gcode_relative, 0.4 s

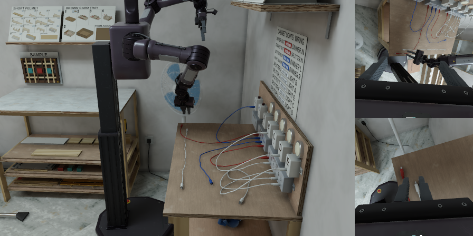R 341 71 982, 17 51 -84, 95 -32 0, 20. L 460 262 1407, 6 -49 -87, -7 -87 49, 110. Base. Camera 203 -1640 1622, 4 93 -37, 100 -5 -1

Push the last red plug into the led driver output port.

T1 G91 G1 X-29.2 Y23.1 Z-50.2 A-0.3 B-0.3 C5.8 S19.6
T2 G91 G1 X0.1 Y0.1 Z0.0
